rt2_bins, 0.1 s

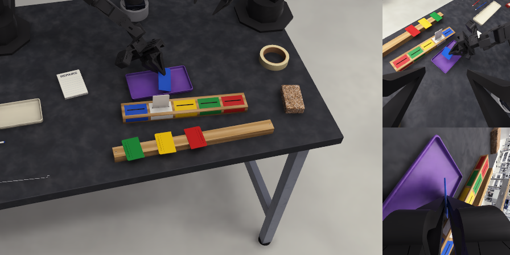R 354 38 51, 47 52 -72, 47 54 70, 1. L 284 178 250, 35 -50 -79, -72 -68 11, 66. Camera 1540 -205 1326, -59 18 -79, 20 98 7

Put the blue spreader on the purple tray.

0 128 128 128 128 128 128 255 128 128 128 128 128 128 0
